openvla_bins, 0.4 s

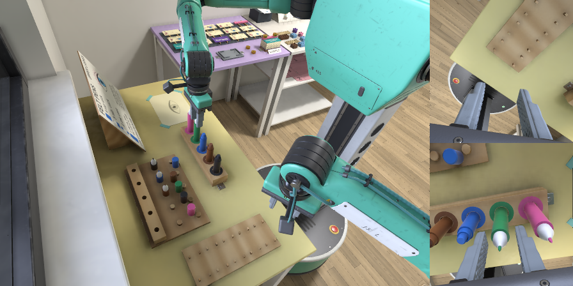R -62 -79 894, -7 69 72, -46 -66 59, 34. L 158 152 608, 2 57 82, -84 -43 32, 40. Base. Camera 733, 8 -69 -72

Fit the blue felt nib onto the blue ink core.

129 119 118 128 128 128 79 128 128 128 128 128 128 92 128 128 128
